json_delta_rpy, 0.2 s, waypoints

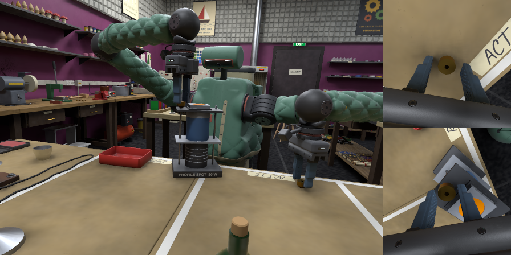R 680 102 230, 0 -1 -100, -100 7 0, 33. L 588 454 25, 0 0 -100, -82 -57 0, 44. Base. Camera 1277 449 280, -87 -45 -19, -47 88 4

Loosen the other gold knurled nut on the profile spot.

{"right": {"position": {"x": -0.6, "y": 0.1, "z": 0.9}, "rotation": {"roll": 0.3, "pitch": -0.3, "yaw": -29.2}}, "left": {"position": {"x": 0.0, "y": -0.2, "z": 0.2}, "rotation": {"roll": 0.0, "pitch": -0.1, "yaw": 0.0}}}
